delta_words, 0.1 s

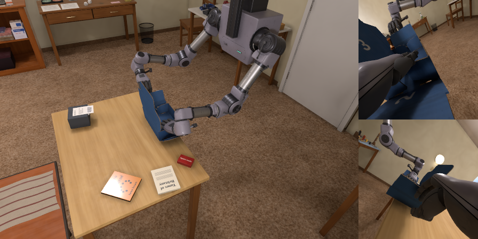R -175 849 1271, 20 85 -49, 32 -53 -78, 26, tips 15 26 125, 22 68 125, 5 67 125, -13 68 122, -33 69 110. L -8 943 1002, 2 98 22, 54 17 -82, 29, tips 54 -104 74, 30 -143 97, 5 -154 102, -20 -145 97, -44 -122 85. Base. Camera 1702, 1 64 77, 100 -2 0

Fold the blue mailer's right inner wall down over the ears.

R right 13 up 12 near 24 tipaway 3 ccw 2 tipleft 1 open 1t500500500i500500500m500501500r500500500l500500500 L right 7 down 8 away 2 tipaway 0 open 1t501500500i500499499m500501500r500500500l500500500 B500500500
